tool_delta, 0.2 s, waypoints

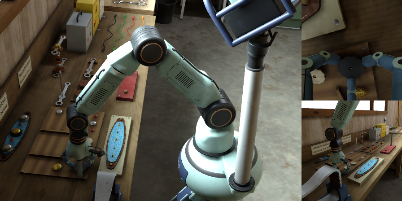R -183 1083 1028, 0 100 0, -76 0 -65, 45, tips 0 -32 135, 26 14 132, -25 14 132. Base. Camera 1090, 5 59 81, 100 -8 0

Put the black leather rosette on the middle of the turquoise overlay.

R500499486500500500485t500506496i493496497m508496496 B500500500
